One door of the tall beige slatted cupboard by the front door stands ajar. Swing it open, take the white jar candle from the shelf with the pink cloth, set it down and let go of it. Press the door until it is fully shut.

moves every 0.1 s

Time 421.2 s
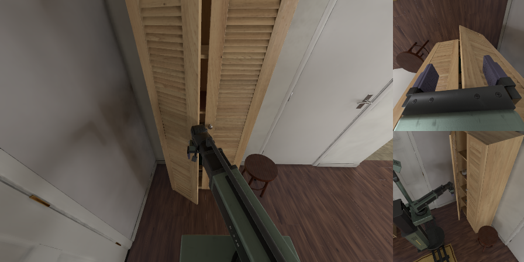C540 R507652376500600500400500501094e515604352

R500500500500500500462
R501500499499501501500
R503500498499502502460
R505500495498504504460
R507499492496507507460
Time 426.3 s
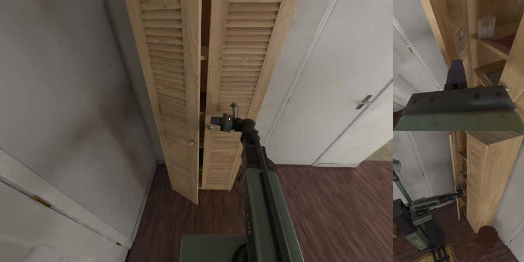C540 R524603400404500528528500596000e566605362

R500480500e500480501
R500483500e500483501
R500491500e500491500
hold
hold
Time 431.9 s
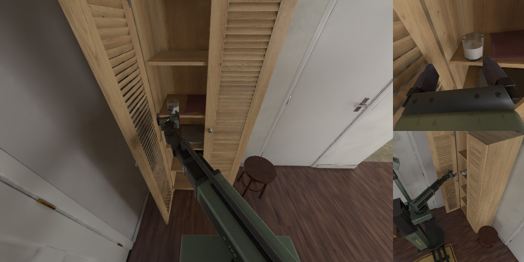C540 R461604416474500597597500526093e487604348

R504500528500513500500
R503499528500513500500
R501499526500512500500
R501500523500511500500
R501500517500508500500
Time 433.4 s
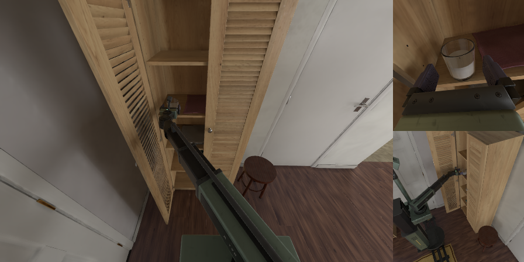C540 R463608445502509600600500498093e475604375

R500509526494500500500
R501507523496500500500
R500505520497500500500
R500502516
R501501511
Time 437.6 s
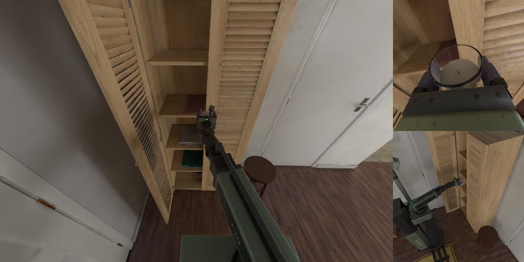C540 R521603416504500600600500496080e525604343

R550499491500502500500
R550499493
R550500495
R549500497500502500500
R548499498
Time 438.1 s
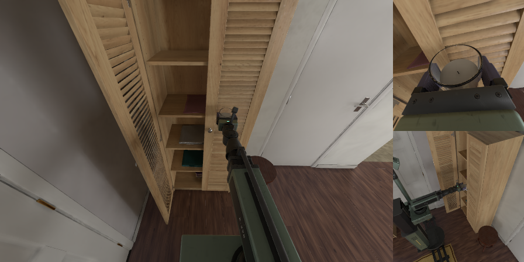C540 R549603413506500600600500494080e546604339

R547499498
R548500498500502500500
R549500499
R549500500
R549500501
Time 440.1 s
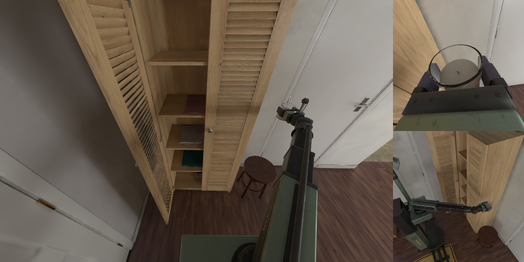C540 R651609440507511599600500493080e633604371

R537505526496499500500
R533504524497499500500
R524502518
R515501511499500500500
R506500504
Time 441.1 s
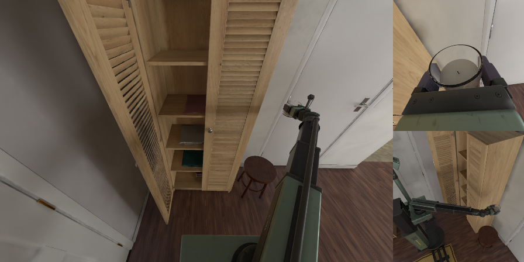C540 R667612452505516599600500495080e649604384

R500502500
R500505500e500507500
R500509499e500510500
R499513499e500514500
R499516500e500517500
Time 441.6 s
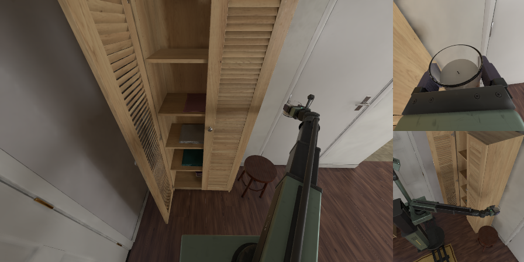C540 R667612452505516599600500495080e649604384

R500519500e501519500
R500521500e501521500
R500524500e501522500
R500527500e500522501
R500527499e500522500
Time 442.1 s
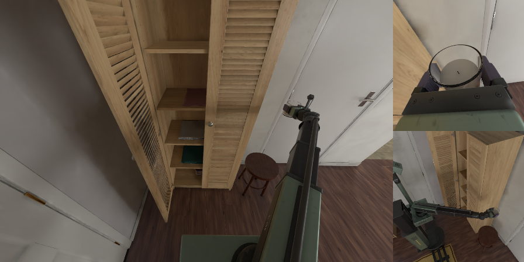C540 R667612452505517598600500495080e649604384

R500525499e500522500
R500525500e500522500
R500524500e500522500
R499524499e500522500
R499524499e500522500
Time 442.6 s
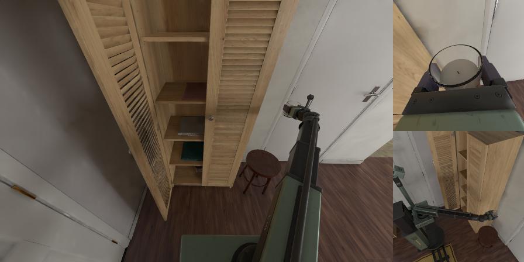C540 R667612452505518598600500495080e649604384

R500524500e501522500
R500524500e501522500
R500524500e501522500
R500525500e501522500
R500525500e501522500
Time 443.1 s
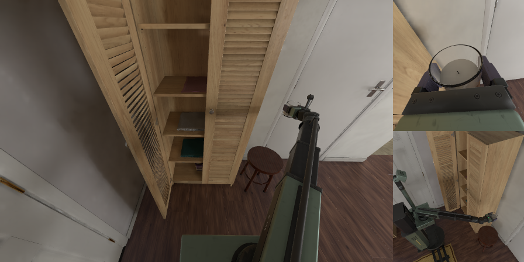C540 R667612452505518598600500495080e649604384

R500523499e500522499
R500524499e500522499
R500525499e500522500
R500525500e500522500
R500525500e500522500
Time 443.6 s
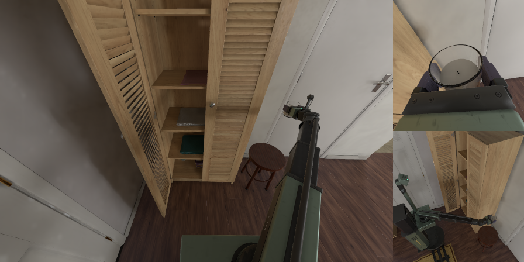C540 R667612452505518598600500495080e649604384

R499523500e500522500
R499523500e500522500
R500524499e501522500
R500524499e501522500
R500525500e501522500
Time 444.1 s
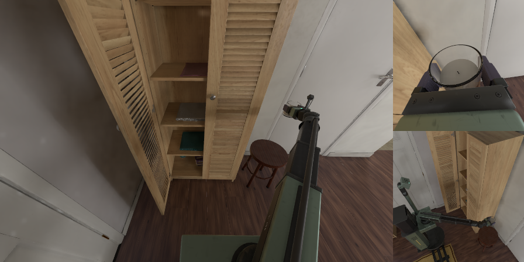C540 R667612452505518598600500495080e649604384

R500524500e501522501
R500525500e501522500
R500523499e500522500
R500523500e500522500
R500524500e500522500
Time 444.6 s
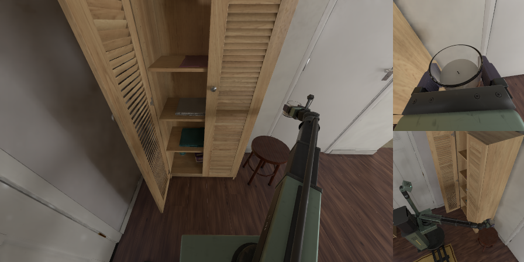C540 R667612452505518598600500495080e649604384

R500525500e500522500
R500524499e500522500
R500524499e500522500
R500523500e500522500
R499522500e500522500
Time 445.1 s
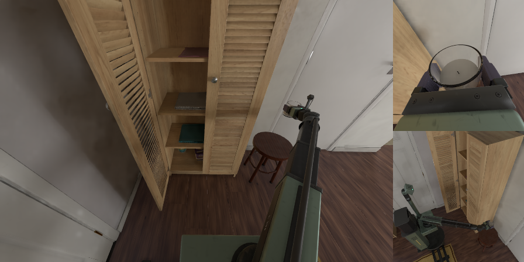C540 R667612452505518598600500495080e649604384

R499519500e500522500
R500516500e500519499
R500512500e501513500
R500507499e501508499
R500504499e501505500
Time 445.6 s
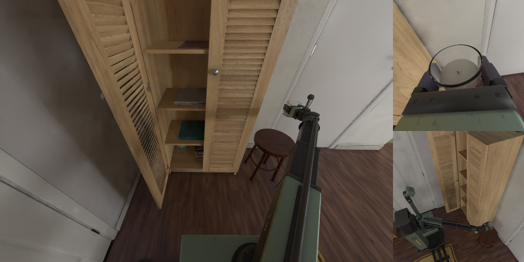C540 R667612452505516599600500495080e649604384

hold
hold
hold
R500501500
R500504500e500505500
R500509500e500510500
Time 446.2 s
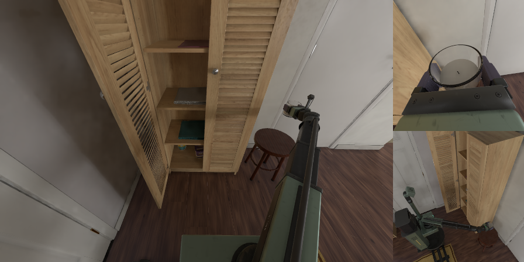C540 R667612452505516599600500495080e649604384

R500513500e500514500
R500517500e500518500
R499521500e500520500
R499526500e500522500
R500527499e501522500
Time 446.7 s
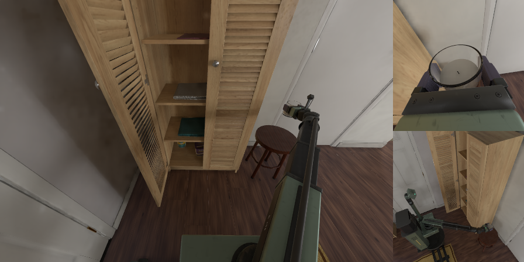C540 R667612452505517598600500495080e649604384

R500526499e501522500
R500525500e501522500
R500524500e501522500
R500523500e501522500
R500523500e500522500
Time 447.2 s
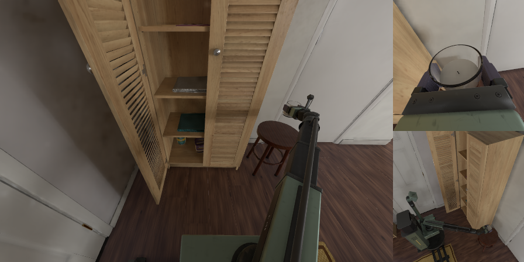C540 R667612452505518598600500495080e649604384

R500525500e500522500
R500525499e501522500
R500525499e500522500
R500524500e500522500
R500524500e500522500
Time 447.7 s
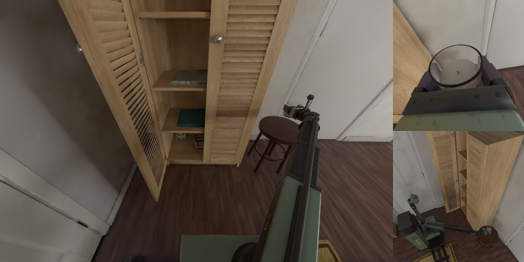C540 R667612452505518598600500495080e649604384

R500524500e500522500
R500523500e500522500
R500524500e500522500
R500525499e500522500
R500524499e500522500
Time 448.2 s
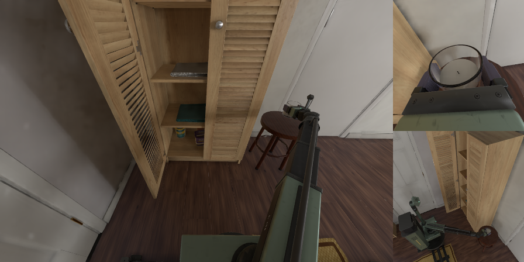C540 R667612452505518598600500495080e649604384

R500524500e500522500
R500524500e500522500
R500524500e500522500
R500522500e500522500
R500519500e500522499
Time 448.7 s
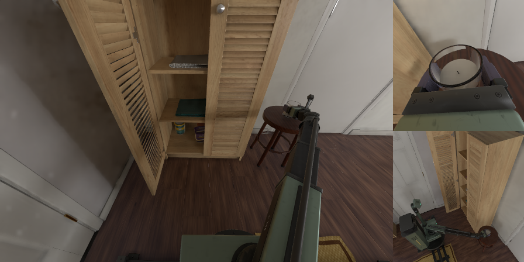C540 R667612452505517598600500495080e649604384

R499514500e500518499
R500509499e500511499
R500503499e500504500
R500501500e500501500
hold
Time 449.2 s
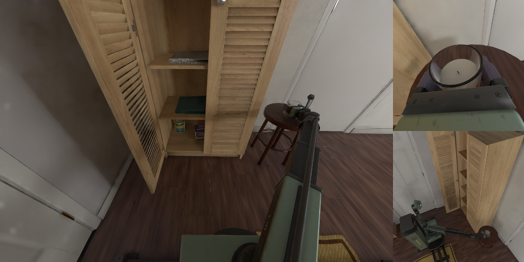C540 R667611452505516599600500495080e649604384

hold
R500502500500500500514
hold
hold
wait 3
R500500499
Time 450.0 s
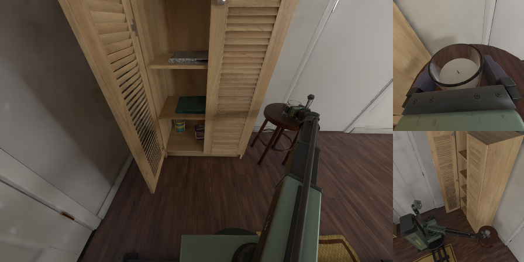C540 R667612452505516599600500495094e649604384

R500499495
R499497489502500500500
R499494480504500500500
R498490471506500499500
R498486465508500499500
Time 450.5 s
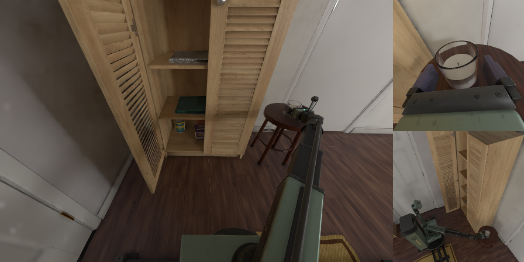C540 R666609443505511599600500494094e648604375

R498485466509500500500
R498488474507499500500
R500493484505500500500
R500497493
R500499499
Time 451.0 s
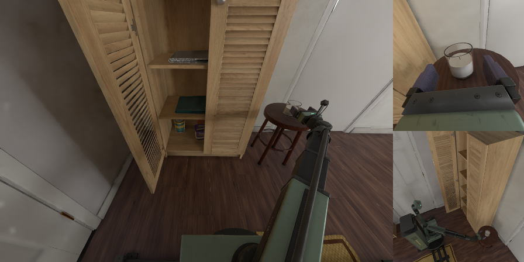C540 R666604431506500600600501494094e646604364

hold
hold
R494500499
R486500497
R473500494500501499500
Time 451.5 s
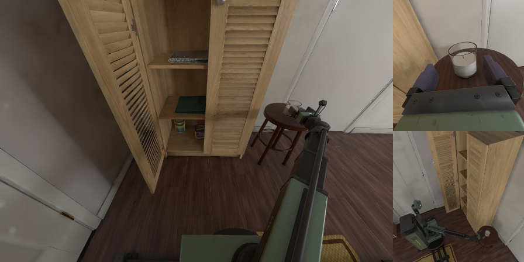C540 R661603430506500600600500494094e644604363

R463500492500503499500
R456500490500503500500
R453500489500503501500
R453500488500503500500
R453500488500503500491
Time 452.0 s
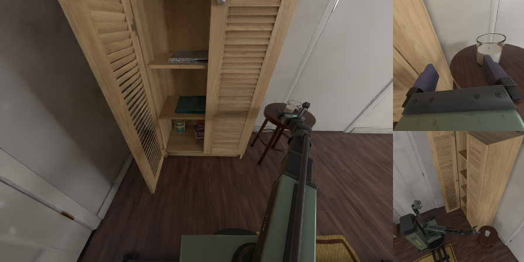C540 R637603424512500599599500488094e620604356

R453500488500502500500
R453500488500502500480
R452500488500503500500
R451500489500503500474
R451500489500503500500
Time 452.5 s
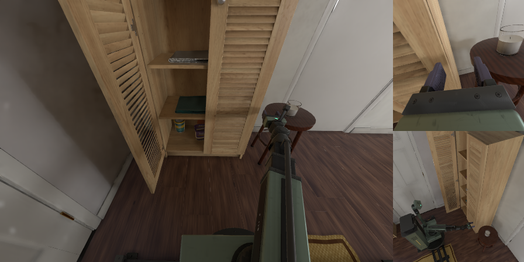C540 R610603418517500598598500483060e594604348

R451500489500503500484
R452500489500502500500
R451500489499502500483
R451500490499503500500
R452500490500503500485
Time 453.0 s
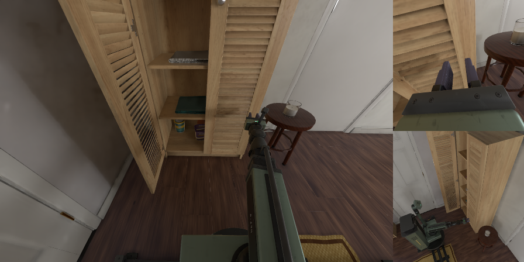C540 R583604412523500597597500477022e569604340

R452500490500502500500
R452500490500502500493
R453500490500503500500
R454500490500503500494
R454500490500502500500
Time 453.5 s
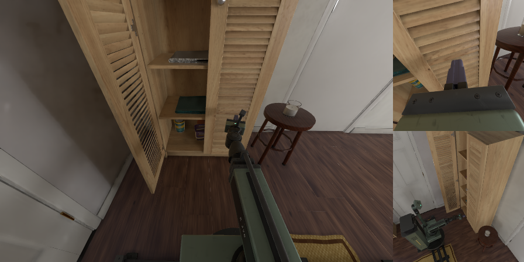C540 R557604406529500596596500471000e546604335

R453500489500502500500
R454500487500502500500
R455500486500502500500
R455500485
R456500484500501500500
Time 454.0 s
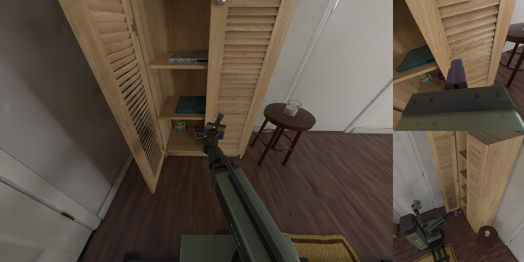C540 R532604398532500595595500468000e526604328

R457500483
R458500481500501500500
R459500479
R459500478
R460500477
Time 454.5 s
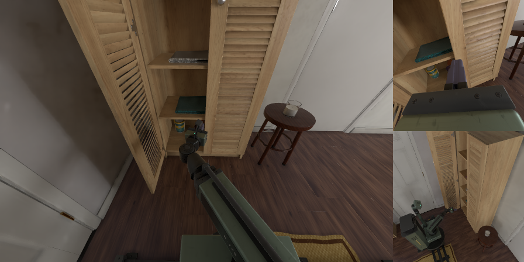C540 R509603386534500594594500466000e508604320

R460500476500500500500
R460501474
R460501472
R460500471
R460500470500499500500
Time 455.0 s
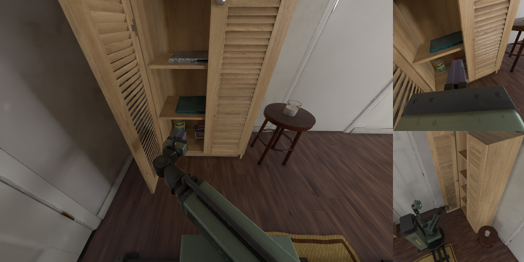C540 R487604370534500594594500466000e491604308

R461500469
R461500469500499500500
R461500471
R461500472500499500500
R459500474500498500500
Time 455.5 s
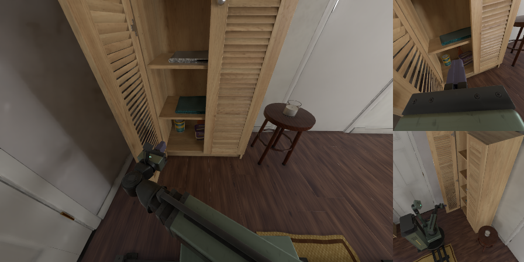C540 R466603352532500595595500468000e474604296

R458500477500498500500
R457500482500498500500
R455500487
R454501493500498500500
R453501498
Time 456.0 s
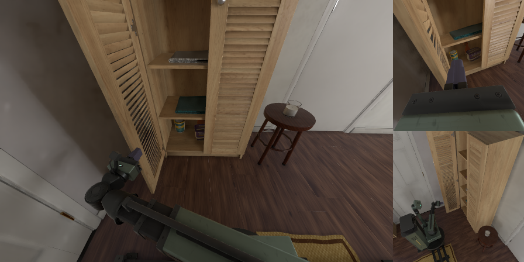C540 R442604344529500596596500471000e453604289

R453500502500498500500
R455500506
R464500514500498500500
R475500521
R486500527
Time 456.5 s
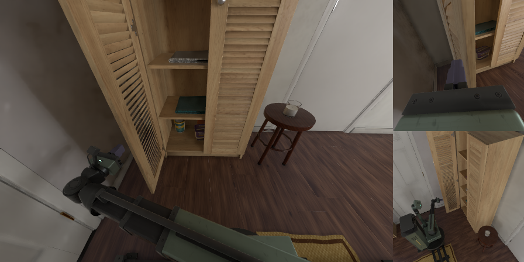C540 R422604351527500596596500473000e434604294

R494500530
R499500523
R500500514
R500500506
hold
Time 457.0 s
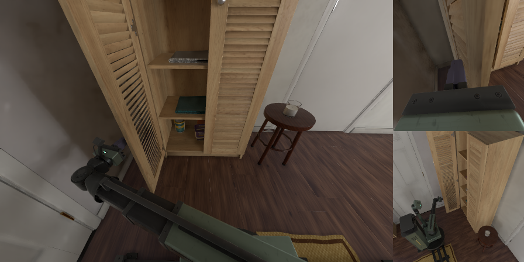C540 R422604360527500596596500473000e431604303

hold
R500500500
hold
R504500500
R509500500
R517500501
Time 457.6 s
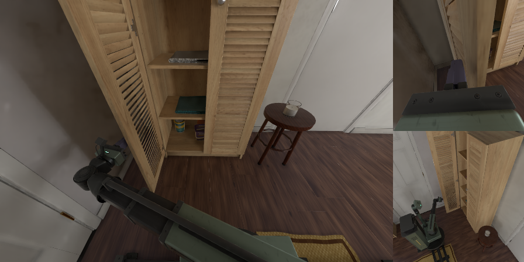C540 R424604360527500596596500473000e433604303

R525500501500499500500
R535500502500498500500
R543500503500498500500
R548500506500497500500
R550500509500497500500
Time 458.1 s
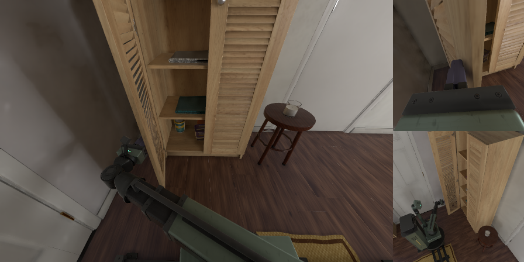C540 R446604362522500597597500478000e454604303

R550500513500497500500
R548500516500497500500
R547500520500498500500
R546500523500498500500
R545500526500497500500
